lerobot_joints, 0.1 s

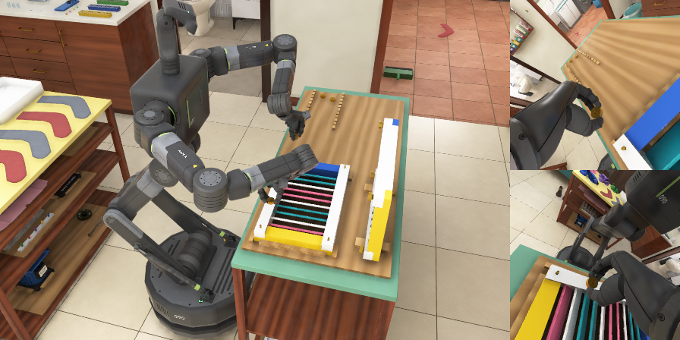R joints 84 38 -86 87 116 -106 -115, 401 -192 126, 0 0 -100, -98 21 0, 19, tips 15 30 124, 24 64 126, 6 63 125, -10 43 57, -22 42 52. L joints 96 33 -104 117 73 -112 157, 402 187 127, 0 0 -100, -28 -96 0, 18, tips 15 -31 124, 24 -63 125, 6 -65 125, -10 -43 56, -22 -42 51. Torso joints 293. Base. Camera 696 -1296 1171, -23 74 -63, 96 28 -3
{"right_j1.pos": 83.5, "right_j2.pos": 38.3, "right_j3.pos": -85.5, "right_j4.pos": 86.7, "right_j5.pos": 116.1, "right_j6.pos": -105.8, "right_j7.pos": -115.2, "right_grip.pos": 20, "right_thumb_x.pos": 15.1, "right_thumb_y.pos": 29.7, "right_thumb_z.pos": 124.2, "right_index_x.pos": 23.8, "right_index_y.pos": 63.9, "right_index_z.pos": 125.8, "right_middle_x.pos": 6.0, "right_middle_y.pos": 63.5, "right_middle_z.pos": 125.1, "right_ring_x.pos": -10.1, "right_ring_y.pos": 42.8, "right_ring_z.pos": 56.8, "right_little_x.pos": -21.6, "right_little_y.pos": 41.7, "right_little_z.pos": 52.0, "left_j1.pos": 96.3, "left_j2.pos": 32.8, "left_j3.pos": -104.2, "left_j4.pos": 117.2, "left_j5.pos": 73.3, "left_j6.pos": -112.2, "left_j7.pos": 156.9, "left_grip.pos": 19, "left_thumb_x.pos": 14.8, "left_thumb_y.pos": -31.0, "left_thumb_z.pos": 123.6, "left_index_x.pos": 23.8, "left_index_y.pos": -63.3, "left_index_z.pos": 125.0, "left_middle_x.pos": 5.6, "left_middle_y.pos": -64.7, "left_middle_z.pos": 124.5, "left_ring_x.pos": -9.9, "left_ring_y.pos": -42.6, "left_ring_z.pos": 55.8, "left_little_x.pos": -21.7, "left_little_y.pos": -42.1, "left_little_z.pos": 50.9, "t1.pos": 292.7, "forward.pos": 0.0, "left.pos": 0.0, "turn_left.pos": 0.0}

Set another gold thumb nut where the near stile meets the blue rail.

{"right_j1.pos": 83.6, "right_j2.pos": 38.2, "right_j3.pos": -85.5, "right_j4.pos": 86.8, "right_j5.pos": 116.1, "right_j6.pos": -105.8, "right_j7.pos": -115.1, "right_grip.pos": 4, "right_thumb_x.pos": 16.0, "right_thumb_y.pos": 37.2, "right_thumb_z.pos": 122.3, "right_index_x.pos": 23.1, "right_index_y.pos": 58.4, "right_index_z.pos": 124.3, "right_middle_x.pos": 6.0, "right_middle_y.pos": 61.3, "right_middle_z.pos": 124.2, "right_ring_x.pos": -10.3, "right_ring_y.pos": 43.0, "right_ring_z.pos": 56.7, "right_little_x.pos": -21.6, "right_little_y.pos": 41.9, "right_little_z.pos": 51.8, "left_j1.pos": 96.3, "left_j2.pos": 33.0, "left_j3.pos": -104.2, "left_j4.pos": 117.4, "left_j5.pos": 73.3, "left_j6.pos": -112.1, "left_j7.pos": 156.9, "left_grip.pos": 3, "left_thumb_x.pos": 16.8, "left_thumb_y.pos": -45.0, "left_thumb_z.pos": 119.6, "left_index_x.pos": 22.7, "left_index_y.pos": -56.4, "left_index_z.pos": 123.0, "left_middle_x.pos": 5.6, "left_middle_y.pos": -58.9, "left_middle_z.pos": 122.4, "left_ring_x.pos": -10.1, "left_ring_y.pos": -42.1, "left_ring_z.pos": 56.2, "left_little_x.pos": -21.3, "left_little_y.pos": -41.8, "left_little_z.pos": 51.2, "t1.pos": 292.7, "forward.pos": -0.7, "left.pos": -33.6, "turn_left.pos": -0.1}
